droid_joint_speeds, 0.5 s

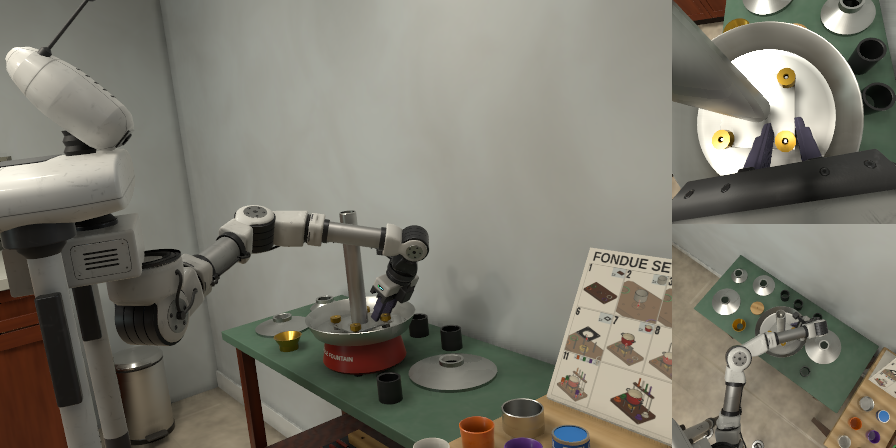R joints -55 104 108 77 94 101 -138, 750 306 118, -29 48 -83, 86 51 -1, 30. Torso joints 564. Base. Camera 323 -1210 652, 21 96 -19, 96 -24 -11

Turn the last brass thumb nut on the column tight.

[0.13, -0.02, 0.00, -0.10, -0.02, 0.03, -0.02, 0.73, 0.000, 0.000, 0.000, 0.002]
